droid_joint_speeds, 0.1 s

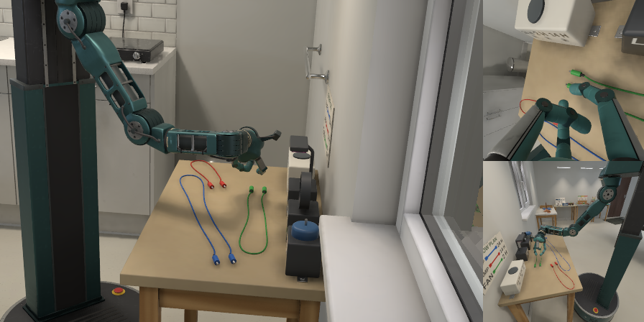R joints -24 31 66 82 -95 96, 416 374 857, -31 59 -75, 35 -66 -67, 30, tips 0 30 106, 18 10 153, -18 10 153. Torso joints 623. Base. Camera 1716 -824 1487, -71 62 -33, 65 76 5

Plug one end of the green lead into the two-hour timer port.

[0.00, 0.01, 0.02, 0.00, 0.00, 0.03, 0.80, 0.000, 0.000, 0.000, 0.000, 0.000, 0.000, 0.000, 0.000, 0.000, -0.089, 0.000, 0.000, 0.00]
